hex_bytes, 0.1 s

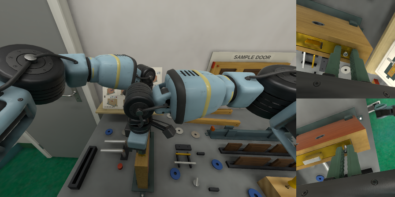R -22 358 207, 0 100 0, -14 0 -99, 8. L -14 372 415, 1 100 0, -4 0 100, 18. Base. Head 2 35. Camera 1429, 0 57 82, 100 0 0

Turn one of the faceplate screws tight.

803804806800800800FFF800800800800800800D4E800800800800800
